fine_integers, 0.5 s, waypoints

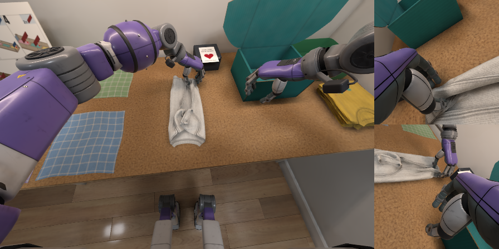R 445 -226 128, 0 0 -100, 71 70 0, 34, tips 15 22 124, 21 72 125, 4 72 125, -13 72 121. L 617 -28 25, 0 0 -100, -25 97 0, 30, tips 15 -24 124, 21 -70 125, 4 -70 125, -12 -70 121. Base. Head 0 62. Camera 170 0 443, 47 0 -88, 0 -100 0
44466,-22612,12773,-12118,-28979,-41,3430,1536,2231,12397,2097,7153,12500,371,7170,12509,-1295,7227,12150,61709,-2841,2530,-4013,31152,-45,3035,1489,-2437,12412,2107,-6957,12516,421,-6987,12509,-1249,-6981,12131,0,0,0,3,10832

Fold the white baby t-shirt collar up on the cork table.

44467,-22614,12770,-12118,-28979,-40,3438,1549,2218,12399,2094,7160,12498,374,7178,12506,-1292,7235,12146,61603,-2196,3983,-4149,31138,-44,3403,1493,-2203,12416,2105,-7161,12513,424,-7173,12509,-1247,-7150,12131,2,-18,0,9,10827
